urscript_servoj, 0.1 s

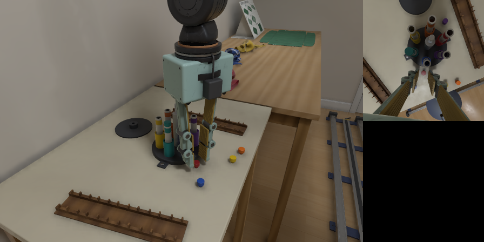R joints 0 43 121 1 17 32, 679 5 45, 0 0 -100, -53 -85 0, 33. Torso joints 147. Camera 497 432 407, 40 -77 -50, -89 -45 -2
servoj([-0.0062, 0.7462, 2.1080, 0.0096, 0.2905, 0.5598])
rq_move(207)
set_torso([0.147])

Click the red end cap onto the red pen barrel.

servoj([-0.0063, 0.7608, 2.1101, 0.0096, 0.2707, 0.5599])
